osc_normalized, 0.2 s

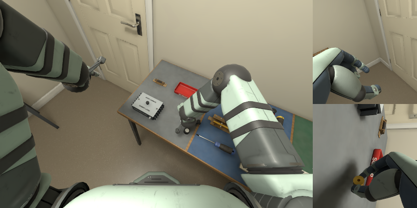R 515 -171 28, 27 -48 -84, 88 47 1, 6, tips 13 26 105, 13 53 105, 6 37 54, -8 35 48. L 540 263 329, 53 -19 -83, -56 -81 -18, 18, tips 13 -18 105, 13 -61 106, 6 -37 62, -9 -34 55. Base. Head 0 58. Camera 124 0 746, 53 0 -85, 0 -100 0

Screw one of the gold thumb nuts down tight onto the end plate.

[0.000, 0.000, 0.000, 0.175, 0.090, -0.002, 1.00, 0.000, 0.000, 0.000, 0.000, 0.000, 0.000, 0.000, 0.000, 0.000, 0.000, 0.000, 0.000, 0.000, 0.000, 0.000, 0.000, 0.000, 0.000, 0.55, 0.000, 0.000, 0.000, 0.000, 0.000, 0.000, 0.000, 0.000, 0.000, 0.000, 0.000, 0.000, 0.000, 0.000, 0.000, 0.000, 0.000]
